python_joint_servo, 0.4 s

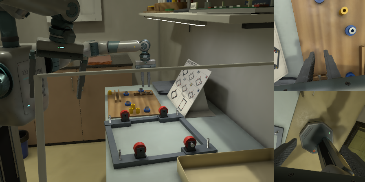R joints 158 42 -132 130 -35 80 -60, 334 -224 356, -21 0 -98, -85 -50 18, 128. L joints 84 84 -81 82 -91 91 -75, 493 704 126, 2 0 -100, -96 -29 -1, 26. Torso joints 662. Base. Camera 710 -953 594, -16 94 -29, 99 16 -3
right.servo_j([2.766, 0.735, -2.297, 2.273, -0.613, 1.388, -1.041])
right.gripper.move(0.128)
left.servo_j([1.462, 1.458, -1.419, 1.434, -1.588, 1.594, -1.306])
left.gripper.move(0.026)
torso.move(0.662)
base.move(0.000, 0.000, 0.000)

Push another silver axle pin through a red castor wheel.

right.servo_j([2.765, 0.735, -2.297, 2.272, -0.614, 1.389, -1.042])
left.servo_j([1.402, 1.483, -1.414, 1.137, -1.582, 1.549, -1.639])
